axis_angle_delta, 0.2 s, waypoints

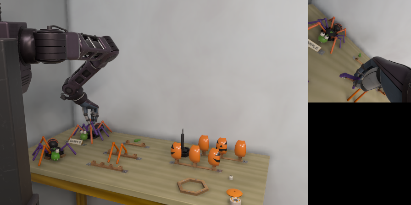R 509 -199 169, -18 -11 -98, 75 -66 -7, 6, tips 12 30 105, 20 48 106, 6 48 105, -9 35 48, -18 35 44. Base. Camera -887 -440 611, 97 -4 -24, -4 -100 0

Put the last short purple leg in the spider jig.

position: 1.0 3.0 -0.4; rotation: -0.03 -0.02 1.00 9.9; gripper: 0.0; thumb: 0.2 1.0 -0.3; index: -0.1 -0.6 -0.2; middle: 0.0 -0.4 -0.2; ring: 0.0 0.0 0.0; little: 0.0 0.0 0.0
